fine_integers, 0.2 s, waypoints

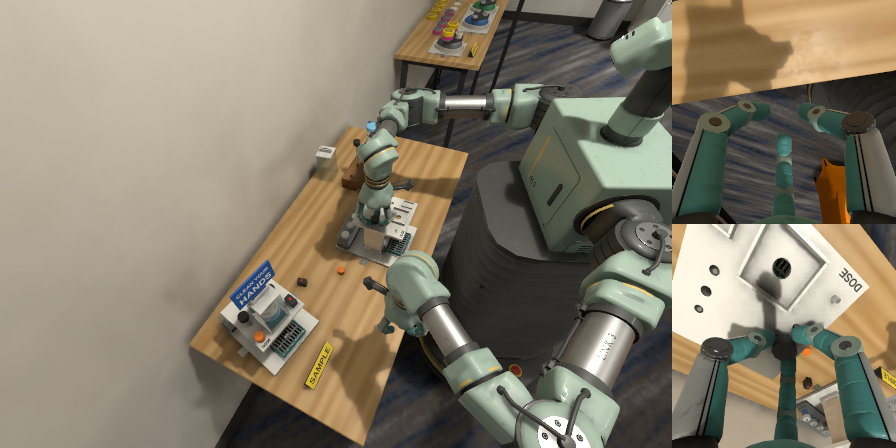R 485 -21 166, 0 0 -100, 24 97 0, 24, tips 0 -19 146, 19 6 147, -14 14 146. L 419 274 140, 0 0 -100, 0 -100 0, 34, tips 0 25 147, 22 -12 147, -22 -13 147. Base. Camera 494 548 884, 11 -60 -79, -99 -9 -7
48535,-2080,16632,3843,31174,-22,2361,0,-1906,14626,1916,641,14681,-1427,1423,14643,41945,27402,14028,31413,9,-32,3404,0,2508,14651,2162,-1234,14681,-2171,-1257,14673,0,0,0

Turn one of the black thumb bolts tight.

48503,-2040,17212,3362,31234,-28,2864,0,-2306,14526,2217,841,14581,-1727,1523,14543,41941,27391,14031,31419,8,-33,3409,0,2512,14650,2194,-1245,14692,-2204,-1268,14684,-1,1,2
